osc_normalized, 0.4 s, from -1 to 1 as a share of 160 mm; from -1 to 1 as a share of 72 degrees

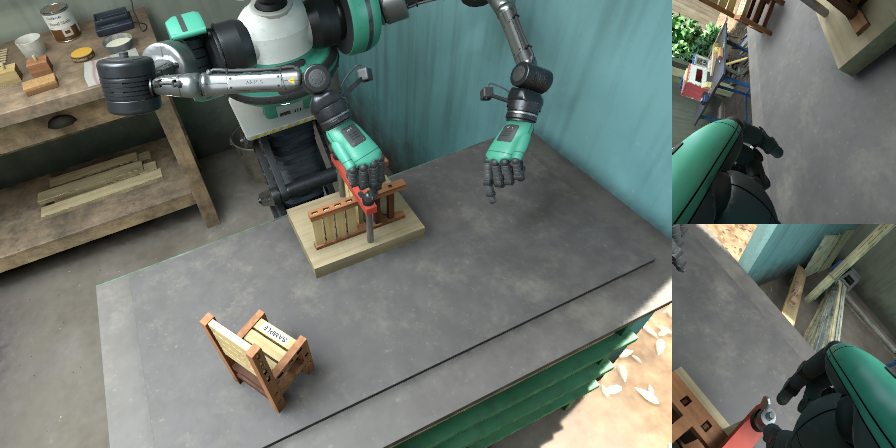R 514 5 220, 1 0 -100, 96 28 1, 10, tips 15 29 124, 15 65 125, 6 44 75, -10 40 66, -22 39 59. L 590 295 141, 36 10 -93, -27 96 0, 55, tips 15 0 125, 15 -94 126, 6 -44 74, -10 -41 66, -21 -39 59. Base. Camera 1121 -271 843, -64 21 -74, 40 91 -9

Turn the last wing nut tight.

[0.001, 0.000, -0.006, -0.014, -0.005, 0.569, 0.79, 0.000, 0.000, 0.000, 0.000, 0.000, 0.000, 0.000, 0.000, 0.000, 0.000, 0.000, 0.000, 0.000, 0.000, 0.000, 0.000, 0.000, 0.000, 0.000, 0.000, 0.000, -0.14, 0.000, 0.000, 0.000, 0.000, 0.000, 0.000, 0.000, 0.000, 0.000, 0.000, 0.000, 0.000, 0.000, 0.000, 0.000, 0.000, 0.000, 0.000]
